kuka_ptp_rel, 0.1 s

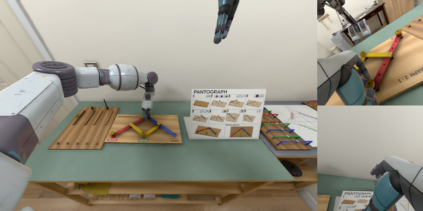R joints 137 29 -73 101 77 -105 74, 689 -14 527, 0 0 -100, 99 -11 0, 119, tips 21 -14 152, 30 130 154, 6 130 155. L joints 115 45 -106 81 122 -96 -125, 678 292 45, -1 2 -100, 93 37 0, 16, tips 25 -32 133, 26 -82 135, 9 -54 81. Torso joints 452. Base. Camera 210 30 569, 72 27 -63, 35 -94 0

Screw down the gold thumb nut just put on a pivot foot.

R: PTP_REL {A1 -0.05, A2 0.01, A3 -0.02, A4 0.03, A5 -0.01, A6 0.02, A7 0.02}
L: PTP_REL {A1 -0.60, A2 2.35, A3 0.96, A4 1.30, A5 1.40, A6 5.13, A7 7.85}
L: GRIP(13.9)
L: SET_thumb({thumb_x -1.0, thumb_y -0.2, thumb_z -0.3})
L: SET_middle({middle_x 0.0, middle_y 0.4, middle_z 2.3})
